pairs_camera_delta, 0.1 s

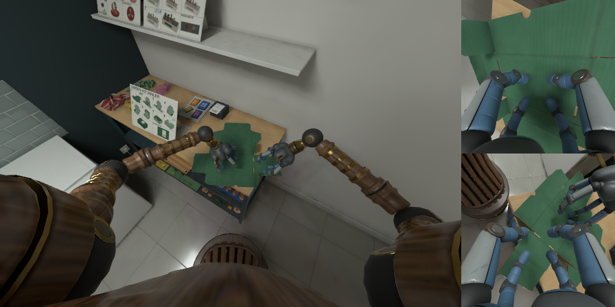R 191 60 855, -57 45 69, 5 -82 57, 60, tips 0 -40 179, 40 0 179, 0 40 179, -39 -1 179. L 2 55 969, 46 54 71, -68 72 -11, 59, tips 0 39 178, 39 0 179, 0 -40 179, -40 -1 179. Base. Head 5 55. Camera 858, 0 -57 -82

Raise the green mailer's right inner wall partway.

R: position x=+45 y=-14 z=+22 rotation rx=-0.1 ry=-1.7 rz=+1.2 grip=-1 thumb thumb_x=+0 thumb_y=+0 thumb_z=+0 index index_x=+0 index_y=+0 index_z=+0 middle middle_x=+0 middle_y=+0 middle_z=+0 ring ring_x=+0 ring_y=+0 ring_z=+0 | L: position x=+1 y=+7 z=+8 rotation rx=+0.0 ry=+0.5 rz=-0.6 grip=+13 thumb thumb_x=+0 thumb_y=+13 thumb_z=+5 index index_x=+1 index_y=+0 index_z=+0 middle middle_x=+0 middle_y=+0 middle_z=+0 ring ring_x=-17 ring_y=+5 ring_z=+5 | base forward=+0 left=+0 turn_left=+0.0
